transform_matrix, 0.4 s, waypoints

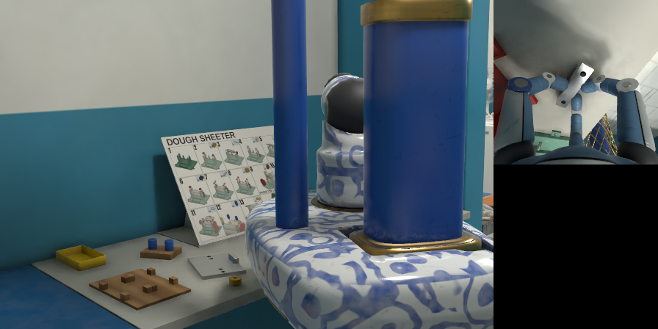R 558 -348 5, 1 0 -100, -94 -33 -1, 19, tips 0 -21 132, 13 9 131, -13 9 131. Base. Camera -886 366 407, 97 -17 -15, -18 -98 -3
matrix: 0.333 -0.943 0.010 0.558 -0.943 -0.333 0.004 -0.348 0.000 -0.010 -1.000 0.005; gripper: 0.019; thumb: 0.000 -0.021 0.132; index: 0.013 0.009 0.131; middle: -0.013 0.009 0.131
base: 0.000 0.000 0.000

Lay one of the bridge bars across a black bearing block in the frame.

matrix: 0.438 -0.899 0.006 0.550 -0.899 -0.438 -0.002 -0.337 0.004 -0.004 -1.000 0.115; gripper: 0.004; thumb: 0.000 -0.016 0.130; index: 0.013 0.004 0.130; middle: -0.013 0.003 0.130
